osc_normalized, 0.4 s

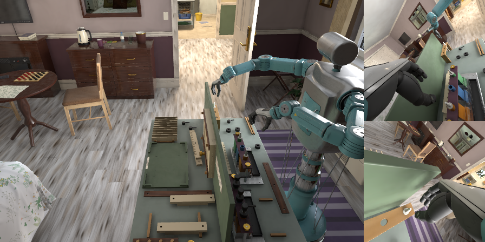R 582 -434 232, 0 0 -100, 54 -84 0, 26, tips 15 26 125, 21 67 126, 4 67 126. L 440 152 339, 13 -16 -98, -63 75 -21, 49, tips 15 -15 124, 21 -79 125, 4 -79 125. Base. Camera 819 1215 1050, 1 -84 -54, -100 0 -2

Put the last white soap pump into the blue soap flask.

[0.040, -0.070, -0.136, -0.002, 0.005, -0.056, 0.45, 0.000, 0.000, 0.000, 0.000, 0.000, 0.000, 0.000, 0.000, 0.000, 0.000, 0.000, 0.000, 0.000, 0.000, 0.000, -0.02, 0.000, 0.000, 0.000, 0.000, 0.000, 0.000, 0.000, 0.000, 0.000, 0.000, 0.000, 0.000]
